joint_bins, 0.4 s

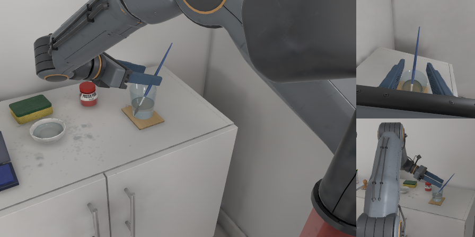R joints -67 50 78 -62 84 -49, 537 505 925, 73 -53 -43, -59 -81 -1, 59. Torso joints 554. Camera -231 296 1367, 80 12 -59, 20 -98 7

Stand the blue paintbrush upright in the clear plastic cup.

116 122 113 137 148 116 214 128
